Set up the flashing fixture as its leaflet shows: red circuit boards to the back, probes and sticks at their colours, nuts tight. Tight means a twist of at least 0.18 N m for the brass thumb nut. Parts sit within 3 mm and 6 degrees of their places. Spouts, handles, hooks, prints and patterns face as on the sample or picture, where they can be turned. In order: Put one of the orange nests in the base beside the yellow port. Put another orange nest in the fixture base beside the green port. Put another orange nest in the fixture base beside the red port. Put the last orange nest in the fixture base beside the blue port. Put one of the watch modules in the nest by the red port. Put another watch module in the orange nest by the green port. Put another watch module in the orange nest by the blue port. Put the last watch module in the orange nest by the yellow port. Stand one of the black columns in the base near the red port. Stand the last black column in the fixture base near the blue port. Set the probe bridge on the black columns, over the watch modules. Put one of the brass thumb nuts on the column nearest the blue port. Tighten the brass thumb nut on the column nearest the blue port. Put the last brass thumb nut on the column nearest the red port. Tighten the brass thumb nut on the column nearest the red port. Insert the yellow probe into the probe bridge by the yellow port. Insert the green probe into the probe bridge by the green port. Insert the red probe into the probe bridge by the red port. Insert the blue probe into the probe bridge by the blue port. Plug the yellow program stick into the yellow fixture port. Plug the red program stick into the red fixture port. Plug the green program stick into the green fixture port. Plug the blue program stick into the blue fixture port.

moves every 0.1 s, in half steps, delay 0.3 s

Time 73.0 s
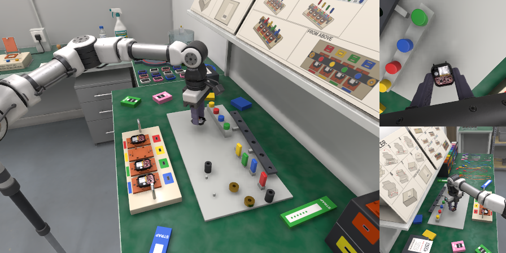C536 R502614414506600501443504418037e412561439

R443488457503584505500
R445490457503584505500
R445490457503584505500
R445490457501584504500
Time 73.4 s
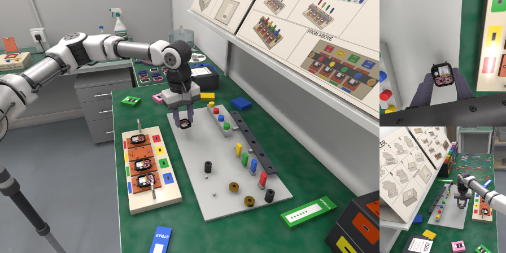C536 R489611405505600501405505469037e405560442

R445490457501584504500
R443494457501584504500e486516508
R445496457501584504500
R447498458501582504500
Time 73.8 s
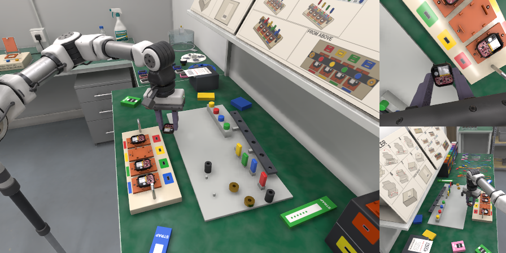C536 R477609395503600501405503531037e400560443

R450502460499576504500
R459512468499564504500
R468520476500548502500
R481528484500530502500
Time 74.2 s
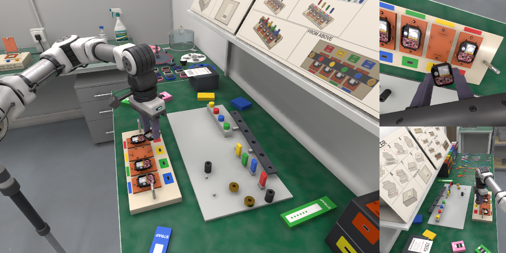C536 R465608386501600501441500581037e399564445

R489530492500516502500
R496520497
R498506500500502500500
R500500500
